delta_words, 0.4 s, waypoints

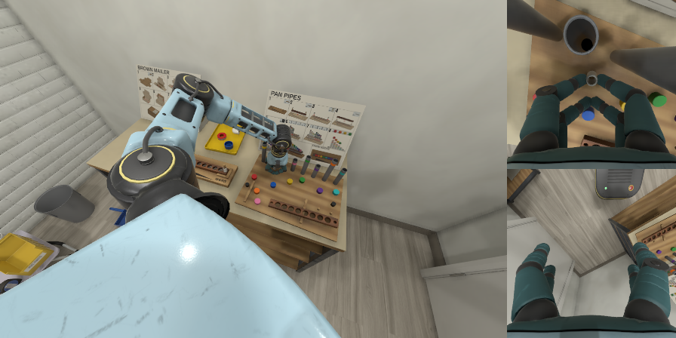R 407 261 -91, 0 100 0, -61 0 79, 112, tips 19 -66 131, 19 66 131, -19 66 131, -19 -66 131. L 98 617 467, 1 99 13, 100 0 -7, 10, tips 19 14 130, 19 -13 131, -19 -6 128, -19 6 128. Base. Head 52 53. Camera 667, 0 80 60, 100 0 0

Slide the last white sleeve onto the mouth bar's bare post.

R left 1 L left 148 up 61 away 14 ccw 1 close 10t500490496i500514494m500507497r500493497 B500500500 E499500
